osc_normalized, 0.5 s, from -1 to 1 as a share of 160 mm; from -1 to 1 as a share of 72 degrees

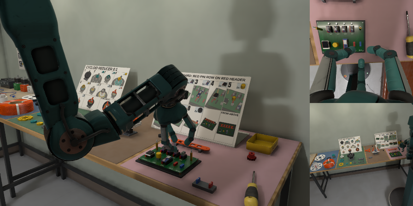R 460 -109 109, 32 -9 -94, -57 -81 -12, 34, tips 0 -26 153, 22 13 153, -22 13 153. Base. Camera -184 -436 414, 82 52 -24, 53 -85 -2

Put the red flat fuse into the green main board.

[-0.306, -0.504, -0.094, -0.059, 0.022, -0.013, 0.54, 0.000, 0.000, 0.000, 0.000, 0.000, 0.000, 0.000, 0.000, 0.000, 0.000, 0.000, 0.000]
